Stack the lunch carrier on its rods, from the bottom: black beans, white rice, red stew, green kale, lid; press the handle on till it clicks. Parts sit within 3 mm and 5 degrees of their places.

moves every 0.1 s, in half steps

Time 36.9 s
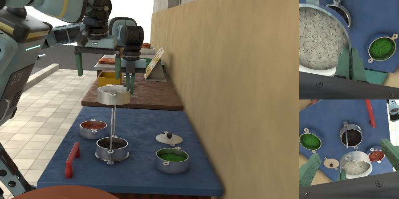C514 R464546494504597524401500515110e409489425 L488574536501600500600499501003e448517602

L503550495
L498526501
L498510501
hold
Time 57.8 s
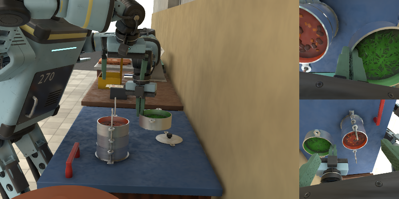C514 R483546495494593536402500482110e418496440 L496589534500600499598500482003e500524610

L414430517500486500500e494454512
L405444511500486500500e493460501
L398458506500486500500e490460487
L394468502501486502500
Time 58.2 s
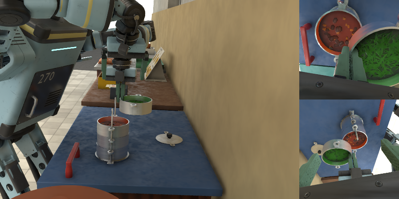C514 R483546495494593536402500482110e418495440 L476578536501600500600499493003e499515611

L396476498500486500500
L406484497500488500500
L433500499498492501500
L460516498498496501500
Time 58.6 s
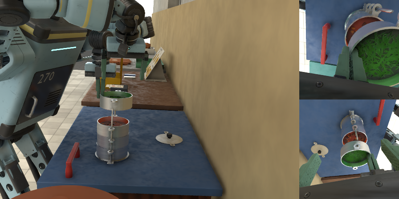C514 R482546495494593536402501482110e418495440 L458577536500600499600500501003e497511603

L483516498500498500500
hold
L500500500
hold
hold
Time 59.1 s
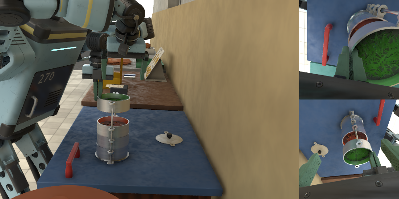C514 R483546495494593536402501482110e418495440 L457578536500600500600500502003e496512602

L502508499500498500500e499496498
L502516499500496500500
L502518499
L502518499
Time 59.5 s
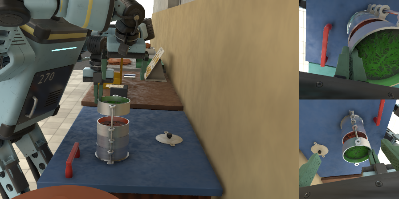C514 R483546495494593536402501482110e418495440 L458582536500600500600500503003e497513602

L500518500
L500516500
hold
hold
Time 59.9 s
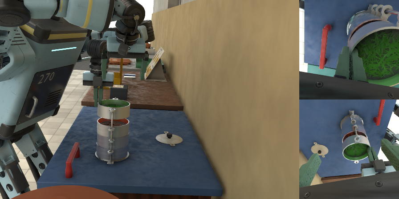C514 R483546495494593536402501482110e418495440 L458585536500600500600500503003e497515601

hold
L500514500
L500528500
L500532500
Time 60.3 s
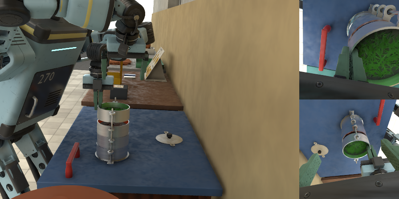C514 R483546495494593536402500482110e418495440 L458589536500600500600500503003e497516601

L500528500500500500529
L500516500
L501506502
hold
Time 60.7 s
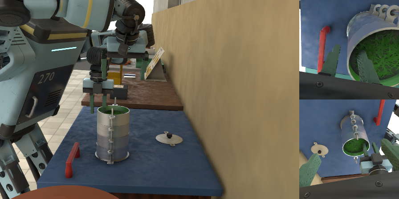C514 R483546495494593536402501482110e418495440 L458592536500600500600500503032e498519600

L500500500
hold
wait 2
L500482500
L501460502
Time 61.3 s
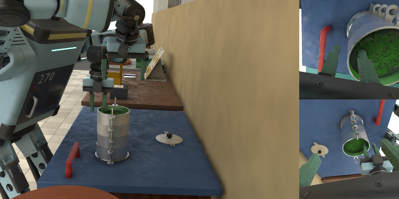C514 R483546495494593536402500482110e418495440 L458589536500600499600500503032e497518600

L509438508499498498500e496460521
L520428515500498500540e497454535
L538430532500498500540e503464556
L557442547502498499540e504476576
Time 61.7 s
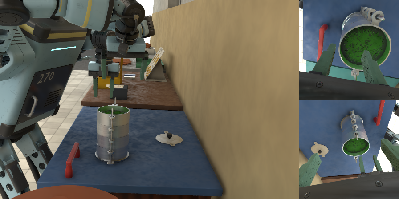C514 R482546494494593536402501482110e418495440 L464575541500600499600500505055e497510608

L570464560502498499540
L578480563500498500540
L579494565501498502533
L580502567
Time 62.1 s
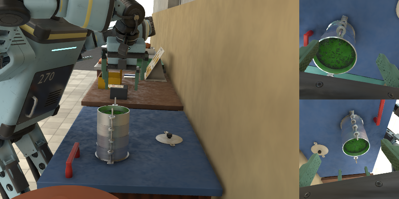C514 R483546495494593536402501482110e418495440 L480571554500600499600500506109e498511628

L579510565502498499500e495516581
L579516565e489516577
L578524563500498500500e489524567
L577532562500496500500e489528560
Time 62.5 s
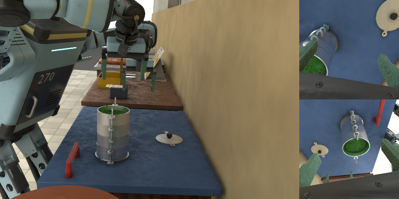C514 R482546495494593536402501482110e418496439 L497575568499600499600501507109e497515644

L574540559e488526553
L573544557
L570554557502498499500
L569554555
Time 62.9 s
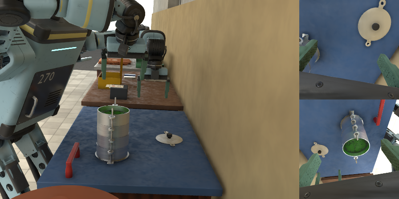C514 R483546495494593536402501482110e418495440 L513585581500600500600500509109e494522655

L566558555500498500500
L565556553500498500500
L562554550
L556548545500498497500e496518511
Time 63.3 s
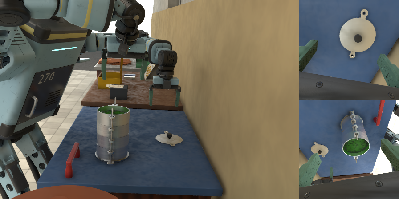C514 R483546495494593536402501482110e418495440 L527597592500600500599500510109e493529660

L544538537e496510508
L533526525
L517514512
L505506503
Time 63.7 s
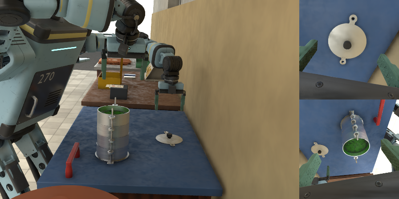C514 R483546495494593536402501482110e418495440 L533602596500600500599500510109e492531661

hold
hold
L501514492500498500460
L504534482500498500460
L505556473501500502460
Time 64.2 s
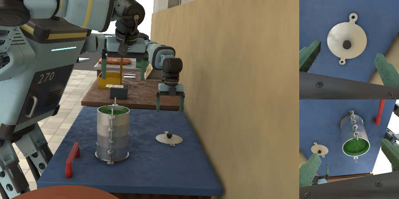C514 R482546495494593536402501482110e418495440 L533606595501600500599499511091e493532659

L507568467501500502460
L507572467500500500473
L506570472e511530466
L504562482e509524470
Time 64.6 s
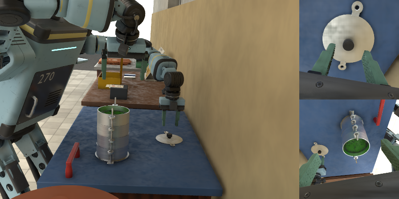C514 R483546495494593536402500482110e418495440 L534621588500600500599500511049e497539650

L503552490
L500546497
L500540500
L500524500
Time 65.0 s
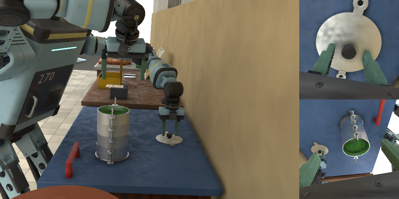C514 R483546495494593536402501482110e418495440 L534631587500600500599500511049e497544647

hold
hold
L500500500500500500460
L500500500500500500460
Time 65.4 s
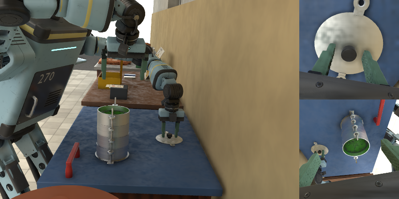C514 R483546495494593536402501482110e418495440 L534632587500600500599500511042e497545647

L500500500500500500460
L500498500500500500472
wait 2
L500500500
L500496500
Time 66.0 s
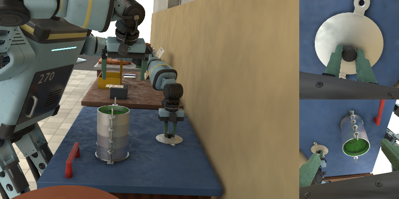C514 R483546495494593536402500482110e418495440 L534632587500600500599500511024e497545647

L500480500
L498458497500502500500
L487436490
L475420481500502500500e500456510
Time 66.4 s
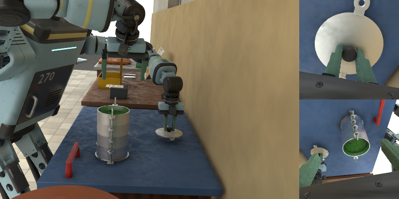C514 R483546495494593536402500482110e418495440 L533622585500600500599500510024e497541649

L462412468500502500500
L453412460
L448414457501502502500
L448414457501504502500
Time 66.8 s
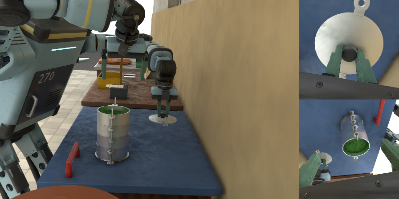C514 R483546495494593536402500482110e418495440 L523603577500600500600500509024e497532649

L448414457e504454482
L447414455498502501500e502450480
L444416455500502500500
L443420453500504500500
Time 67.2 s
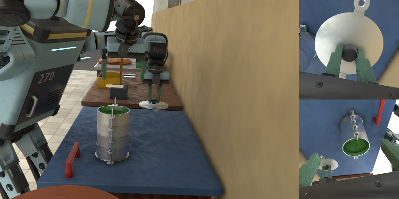C514 R483546495494593536402500482110e418495440 L511584568501600500600499507024e498522644

L438428447
L433438444
L426452439501504502500e504466443
L421466435e502466435
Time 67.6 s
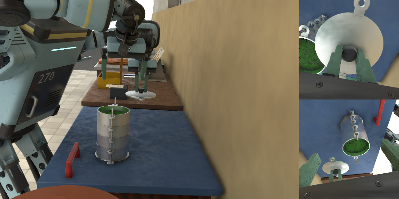C514 R483546495494593536402500482110e418495440 L496572555500600500600500504024e499515634

L417480430
L417488430498502501500
L421492435498504501500
L429496442
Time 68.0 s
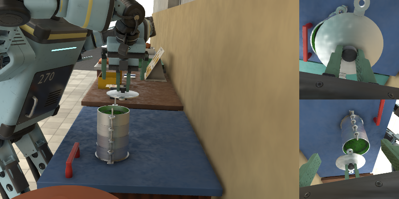C514 R483546495494593536402500482110e418495440 L478570541500600500600500502024e498511618

L448510457500502500500e492494445
L470524475e496500465
L490520490
hold
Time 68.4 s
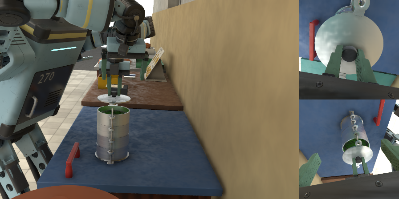C514 R483546495494593536402500482110e418495440 L473573536500600500600500502024e497511609

hold
hold
L498508504
L498518507
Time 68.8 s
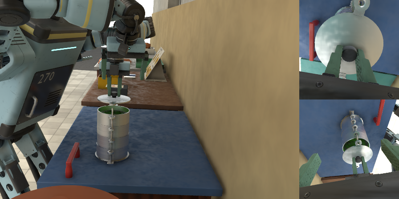C514 R483546494494593536402501482110e418495440 L473574536500600500600500502024e498511609

L499522506
L500520503
L498518501
L498518501
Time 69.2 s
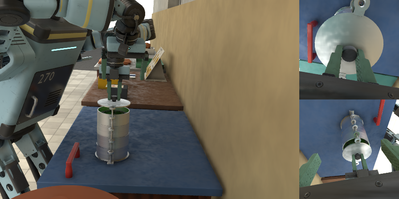C514 R483546494494593536402501482110e418495440 L473578537500600500600500502024e498513609

L498516504
hold
hold
hold
L498510501
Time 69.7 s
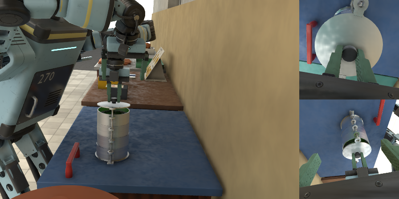C514 R483546494494593536402501482110e418495440 L473579537500600500600500502024e499514609

L498520501
L500524500
L500526500501500502526
L500518500
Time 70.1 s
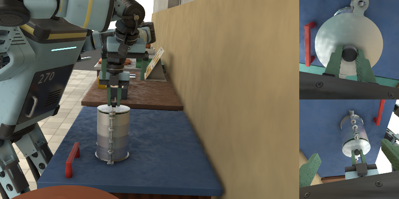C514 R483546494494593536402501482110e418495440 L473584537500600500600500502027e499517608

hold
hold
hold
hold
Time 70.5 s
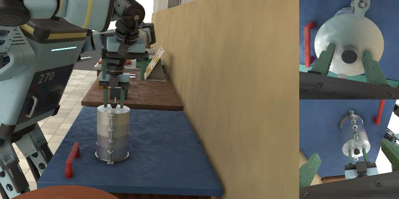C514 R483546495494593536402501482110e418495440 L473585537500600500600500502050e499517608

L499482496494498499540
L497462490488494497540
L496438482482490496540e495464519
L495422478478488497540
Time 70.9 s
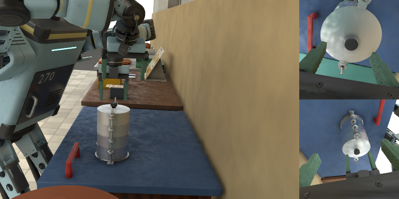C514 R483546495494593536402500482110e418495440 L472575534502599490600499507086e499513611

L495408474472486497531
L493404472470486498500
L495406474472486497500e487458523
L494414477475488497500
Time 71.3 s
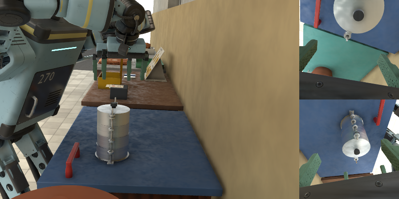C514 R483546495494593536402500482110e418495440 L471555528507595470598499518110e496505616

L495432481480490498500
L497452487486494498500
L499474493492496499500
hold
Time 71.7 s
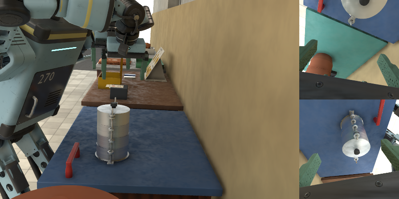C514 R483546495494593536402501482110e418495440 L470546526509592462597500523110e495501618

hold
hold
B496501504
B486504517
B472508534
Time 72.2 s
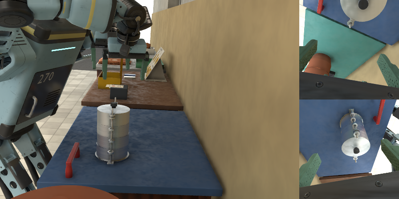C514 R482547502492593536403500477110e419496445 L468547533510592463596500527110e487501627

B458511549
B448514560
B443515565
B444514564
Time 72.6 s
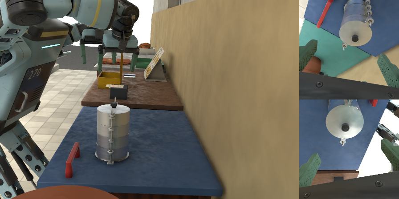C514 R472546531486593534408500461110e421495460 L454546559517592465591500543110e463501650

L501500497 B450512558
B460510547
B474507532
B489503514
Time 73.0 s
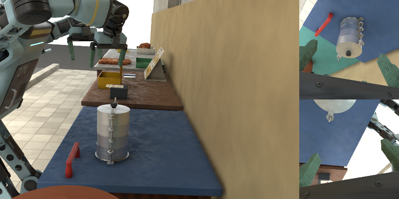C514 R461546550482593532413501450110e420495476 L440546576521592467584500554110e434501670

hold
R509504495501500502500
hold
hold
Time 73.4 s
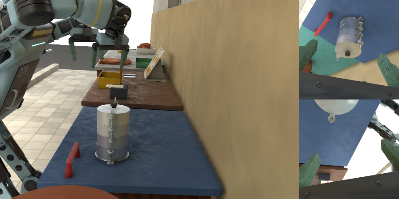C514 R463546549482593532413500450110e420496476 L441546575521592467585500553110e434501670

R495498504
hold
hold
hold
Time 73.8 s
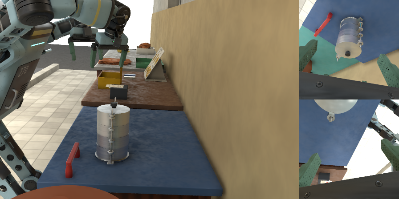C514 R463546549482593532413500450110e420495476 L441546575521592467585500553110e434501670

hold
R493512486497504499500
R486526465493508498500
R478540442490514497500
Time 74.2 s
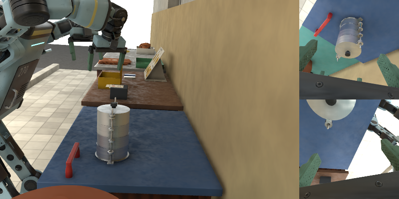C514 R461550545484594529411499454110e418496474 L441546575521592467585500553110e434501670

R473550429488518496500
R469558417484520497500
R466560414482520496500
R466564412484520495500
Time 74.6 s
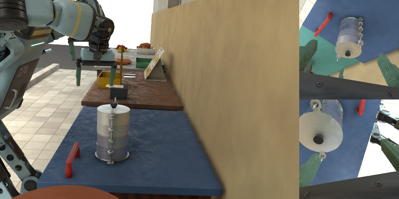C514 R454563527491597521405498468110e408500462 L441546575521592467585500553110e434501670

R466564412484520495500
R465562411482522498500
R463562411482522496500
R463562411484520495500e439552453
